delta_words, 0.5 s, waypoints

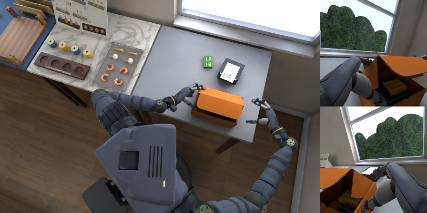R 396 1027 340, -71 53 47, 30 -38 88, 96, tips 15 -10 124, 21 99 126, 4 104 125, -12 103 122, -28 99 105. L 137 1043 424, 84 53 -11, -35 39 -85, 96, tips 15 12 123, 24 -106 124, 7 -107 125, -10 -40 66, -22 -39 59. Base. Camera 2010, -6 94 34, 100 7 0

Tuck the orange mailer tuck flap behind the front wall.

R left 36 up 72 away 5 tipnear 15 cw 3 tipright 16 close 29t500517501i500489499m500485500r500486500l500491504 L right 0 close 1t500500500i500500500m500503500r500500500l500500500 B500500500
